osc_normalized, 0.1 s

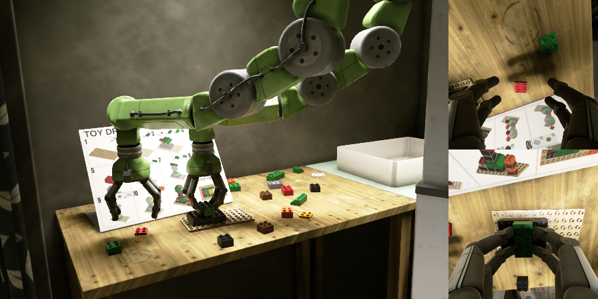R 487 92 52, 1 0 -100, -50 -86 0, 25, tips 19 -21 145, 18 21 146, -18 21 145, -18 -21 145. L 570 269 71, 5 -5 -100, 73 68 0, 81, tips 18 48 146, 18 -49 146, -18 -48 147, -18 48 146. Base. Camera -233 901 427, 61 -77 -20, -79 -62 -4

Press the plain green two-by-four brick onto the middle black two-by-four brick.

[0.000, -0.002, -0.005, 0.000, 0.000, 0.000, 0.83, 0.000, 0.000, 0.000, 0.000, 0.000, 0.000, 0.000, 0.000, 0.000, 0.000, 0.000, 0.000, 0.000, 0.000, 0.000, 0.000, 0.000, 0.000, -0.27, 0.000, 0.000, 0.000, 0.000, 0.000, 0.000, 0.000, 0.000, 0.000, 0.000, 0.000, 0.000, 0.000, 0.000, 0.000]
